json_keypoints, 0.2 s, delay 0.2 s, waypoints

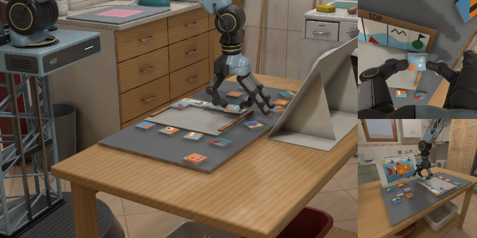R 762 86 58, 4 0 -100, 100 6 4, 39, tips 0 -33 158, 30 115 165, 0 30 160, -30 114 165. Camera 1407 -1544 667, -43 83 -35, 89 45 -3
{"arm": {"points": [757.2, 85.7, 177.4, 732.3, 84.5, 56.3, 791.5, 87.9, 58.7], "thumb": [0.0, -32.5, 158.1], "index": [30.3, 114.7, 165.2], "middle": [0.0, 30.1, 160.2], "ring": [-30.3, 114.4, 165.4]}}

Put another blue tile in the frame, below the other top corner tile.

{"arm": {"points": [748.0, 83.0, 167.4, 730.9, 84.1, 46.6, 775.1, 79.3, 48.5], "thumb": [0.0, -30.4, 157.4], "index": [30.3, 115.1, 164.8], "middle": [0.0, 27.4, 159.3], "ring": [-30.3, 114.1, 165.6]}}
